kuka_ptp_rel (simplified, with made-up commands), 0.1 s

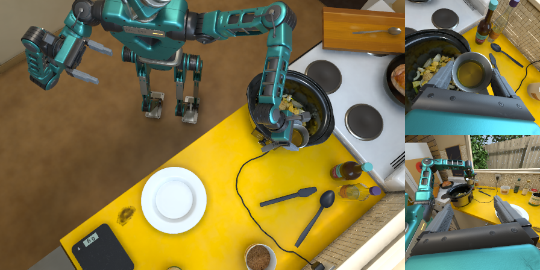R joints 62 31 -5 131 -79 77 8, 319 -70 421, 20 97 -15, 98 -19 5, 94. L joints -12 131 3 92 -92 81 98, 415 590 273, 5 66 -75, 100 -7 1, 84. Torso joints 196. Camera 691 283 1258, -23 -1 -97, -14 99 2

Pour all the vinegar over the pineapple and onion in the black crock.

L: PTP_REL {A1 5.71, A2 -0.65, A3 -3.12, A4 5.32, A5 -0.65, A6 1.50, A7 1.63}
L: GRIP(73.9)
